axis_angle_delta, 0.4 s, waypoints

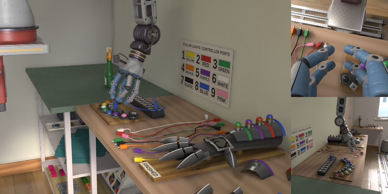R 499 21 107, -45 -11 -89, -22 97 0, 17, tips 18 -16 146, 18 16 147, -18 16 147, -18 -17 147. Base. Camera 81 -1144 451, 39 88 -26, 92 -40 1

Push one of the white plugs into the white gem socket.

position: 0.9 -4.0 -3.0; rotation: -0.26 0.96 0.10 25.5; gripper: 1.6; thumb: 0.0 0.0 0.0; index: 0.0 0.0 -0.1; middle: 0.0 0.0 0.0; ring: 0.0 0.0 0.0
base: 0.0 0.0 0.0
